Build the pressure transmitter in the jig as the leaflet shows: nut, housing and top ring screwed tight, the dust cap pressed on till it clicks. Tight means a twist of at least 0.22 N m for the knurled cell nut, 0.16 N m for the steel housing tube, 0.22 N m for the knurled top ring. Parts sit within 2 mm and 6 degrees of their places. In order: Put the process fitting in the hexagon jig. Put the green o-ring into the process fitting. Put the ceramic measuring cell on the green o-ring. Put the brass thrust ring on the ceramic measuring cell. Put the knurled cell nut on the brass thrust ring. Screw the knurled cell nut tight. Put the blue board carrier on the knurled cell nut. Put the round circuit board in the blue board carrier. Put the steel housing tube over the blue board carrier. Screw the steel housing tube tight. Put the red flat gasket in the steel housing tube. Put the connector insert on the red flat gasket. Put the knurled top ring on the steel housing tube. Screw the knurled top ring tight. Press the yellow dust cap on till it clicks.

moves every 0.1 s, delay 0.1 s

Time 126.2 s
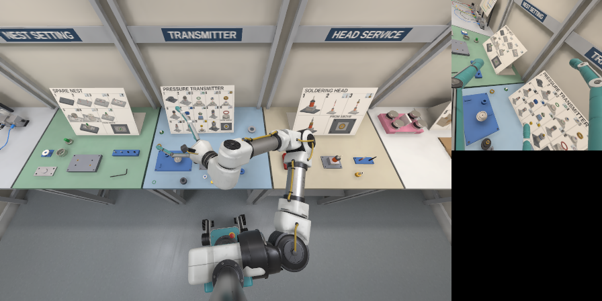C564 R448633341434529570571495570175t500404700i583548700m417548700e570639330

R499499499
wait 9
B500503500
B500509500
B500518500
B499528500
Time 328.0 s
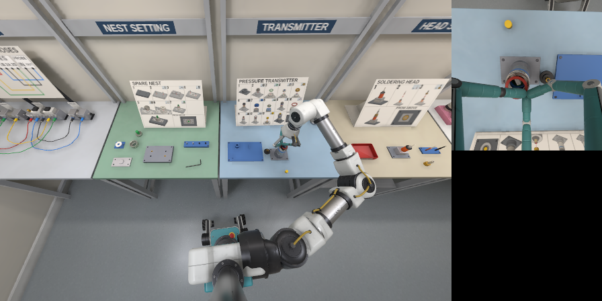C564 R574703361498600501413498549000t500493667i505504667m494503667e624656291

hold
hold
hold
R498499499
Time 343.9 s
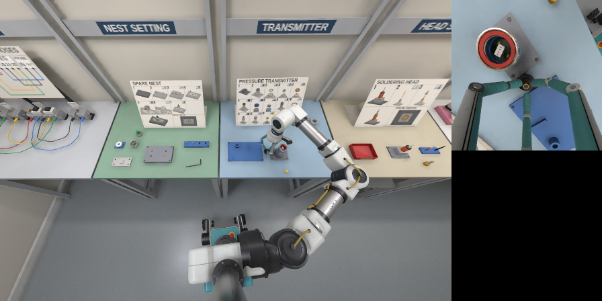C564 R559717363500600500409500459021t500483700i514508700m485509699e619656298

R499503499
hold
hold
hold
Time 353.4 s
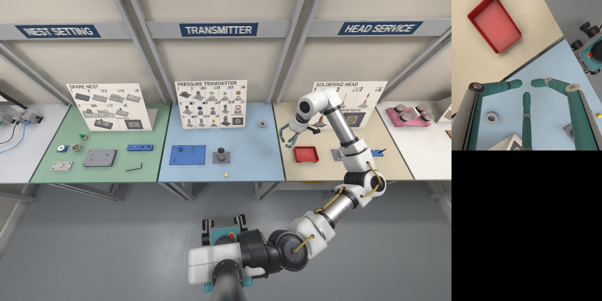C564 R578687359500600498409499459019t500484699i514508699m486508699e624646291

R493501514510489497500t500489500i510506500m491505500
R488505522517481494500t500485500i513508500m487507500
R485509527523475491500t500486500i513508500m487507500
R484513530527470488500t500491500i508505500
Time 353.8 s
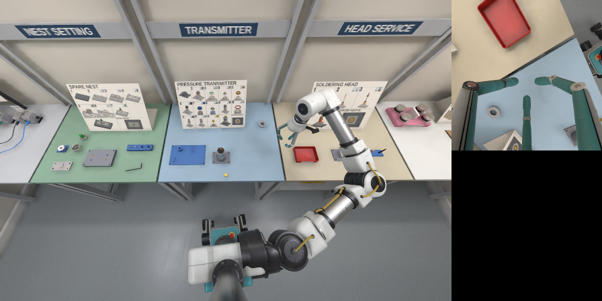C564 R576689365504599510416509447046t500470699i525515700m475514699e624647290

R484515531528466485500
R483519534526460482500
R483523538522456479500
R482526544512450476500
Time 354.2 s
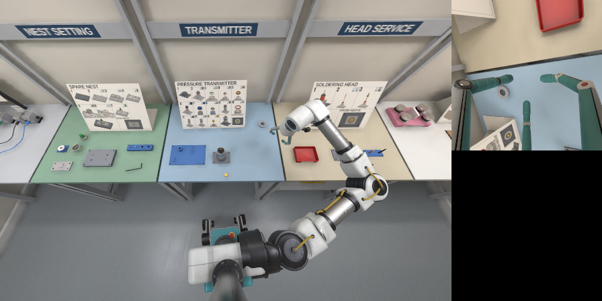C564 R572694378510590542446540426059t500464699i531518699m469518699e627649287

R481528549502447474500e486506522
R481528550490448477500
R483526549482452481500
R485524546475457486500
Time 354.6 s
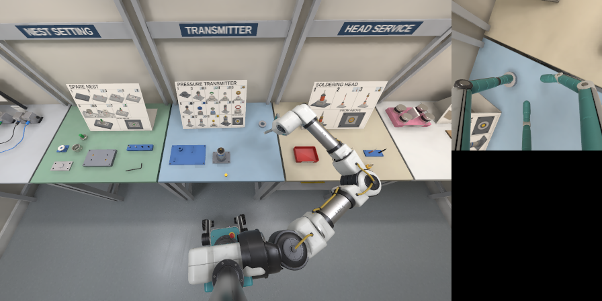C564 R567702392507587548499549413059t500464699i531518699m469518699e622651294

R487522544472461491500
R487519539472467495500
R488516534475473498500
R489514529479479499500
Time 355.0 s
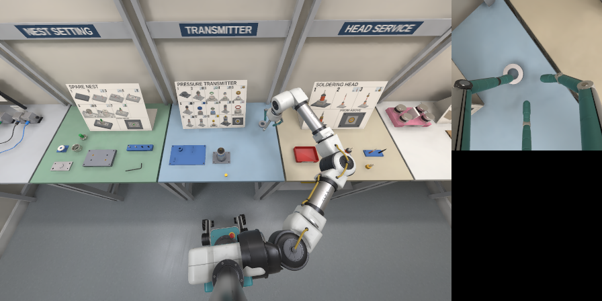C564 R562712407502598518548515413059t500464699i531518699m469518699e599650317

R490514526485485500500
R492512520491491500500
R495507512496496500500
hold
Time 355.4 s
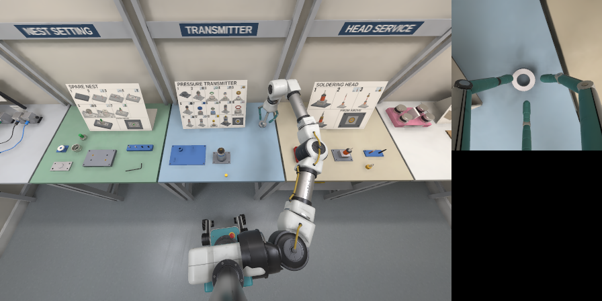C564 R559717414499600500561501421059t500464699i531518699m469518699e580650326

hold
hold
hold
hold
hold
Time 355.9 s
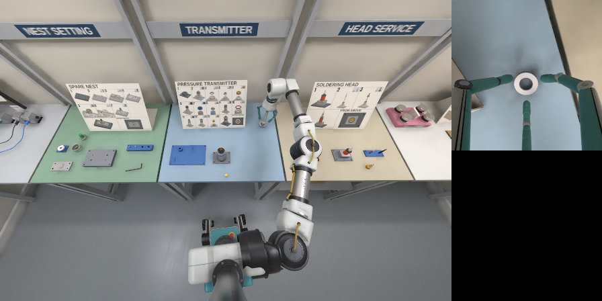C564 R559717415500600500562500421059t500464699i531518699m469518699e579650327

hold
R499498497
hold
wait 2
R498506498
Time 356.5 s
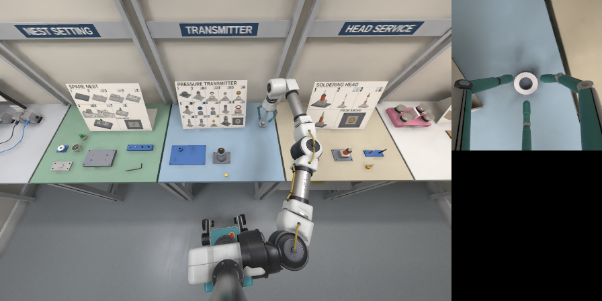C564 R559717415500600500562500421059t500464699i531518699m469518699e580650327

R498513498
R498517498
R499515498
R499509498
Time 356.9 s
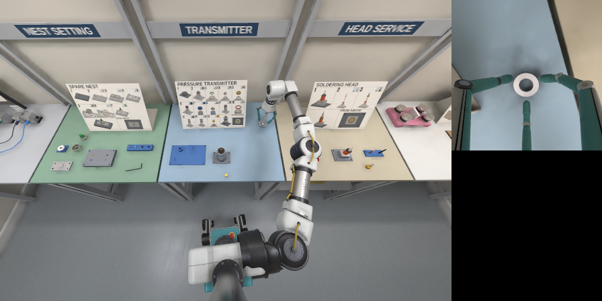C564 R559721415500600500562500421059t500464699i531518699m469518699e580652327

hold
hold
hold
hold
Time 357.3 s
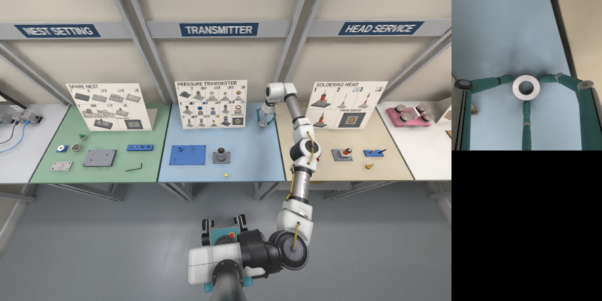C564 R559723415500600500562500421059t500464699i531518699m469518699e580653327

Rt500505500i496497500m504498500
hold
Rt500505500i496497500
Rt500505500i496498500m504498500
Rt500505500i496498500
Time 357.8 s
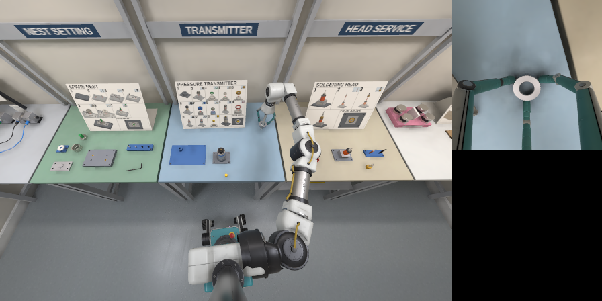C564 R559723415500600500562500421050t500469699i528516700m473516699e580653327

Rt500501500i499500500m500500501
Rt500507498i489494497m509494498
Rt500515496i479488494m520488494
Rt500521493i473484490m527484490
Rt500520494i474484491
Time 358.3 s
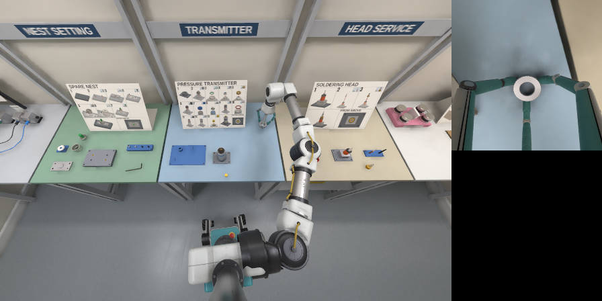C564 R559723415500600500562500421046t500472699i526515699m474515699e580653327

R498493497500498500500
R496484496500494500500t500518495i474484491
R489472489500483500500
R477463479500468500500
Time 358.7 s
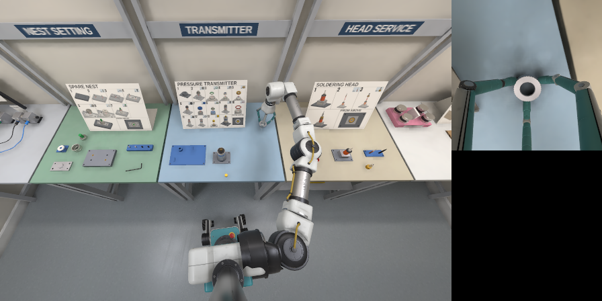C564 R558720413500600500567500426045t500473698i526515699m474515699e581652326

R466459469500454500500
R458460463500443500500
R456464461500437500500
R456468461500434500500m527486491
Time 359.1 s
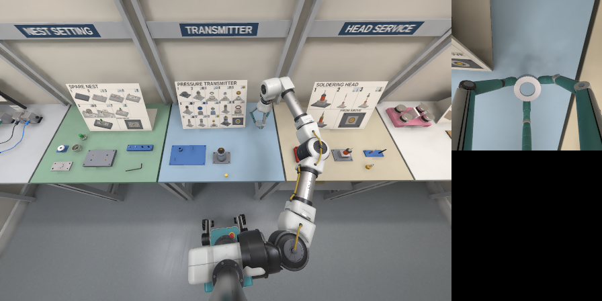C564 R548709405500600500594500466045t500473698i526515699m474515699e585648324

R457472461499433500500
R458474462499433500500
R458476462499433500500
R458478463499433500500
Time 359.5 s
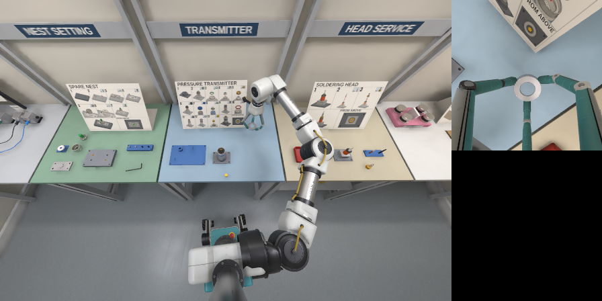C564 R532699392500600501588500548045t500473698i526515699m475515699e587644323

R458480462499433500500
R458481462499433500500
R457482461499433500500e492487502
R456483460499433500500i473485491e489483503
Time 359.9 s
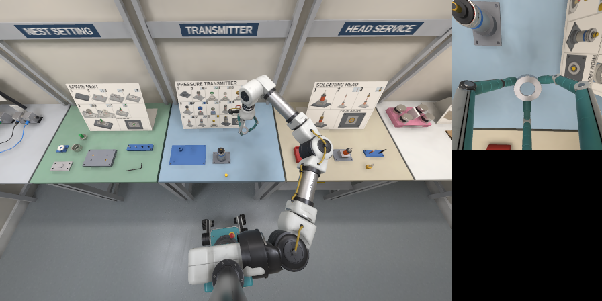C564 R519693380500600500530500595045t500473698i526515699m475515699e585642324

R453485458499433500500e486485504
R449488455499433500500
R447493453499437500500
R446498452500443500500
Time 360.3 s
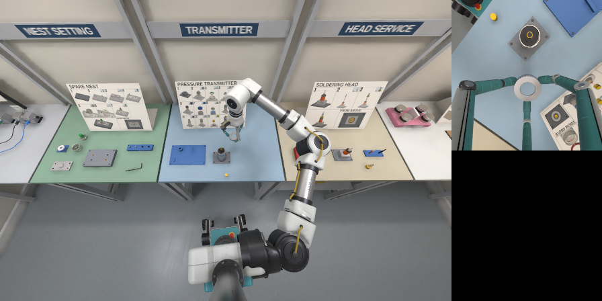C564 R503689366500600500457500590045t500473698i526515699m475515699e579638327

R452503457500457500500
R464506467499474500500
R477506479
R488504488
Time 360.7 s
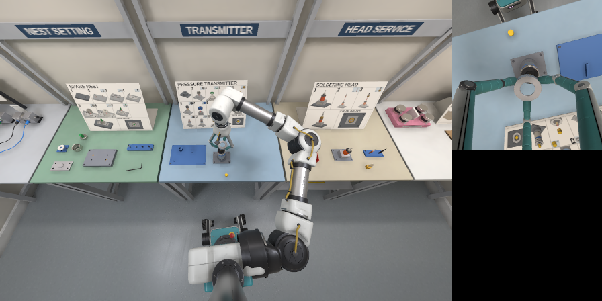C564 R490691355501600500426501568045t500473698i526515699m475515699e572639329

hold
R498500497500500501500
Rt500517496i472486491m527485490
hold
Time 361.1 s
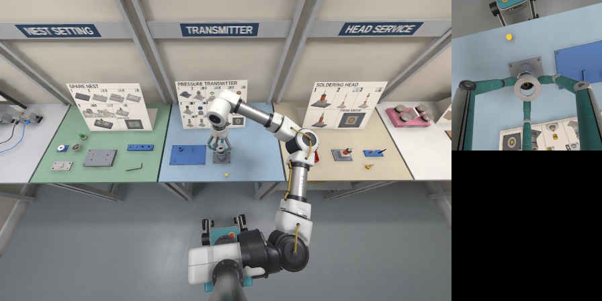C564 R489691354500600500426500567045t500473698i526515699m475515699e572639329

hold
R500499499502500500500
R501500498503500501500
R502502498
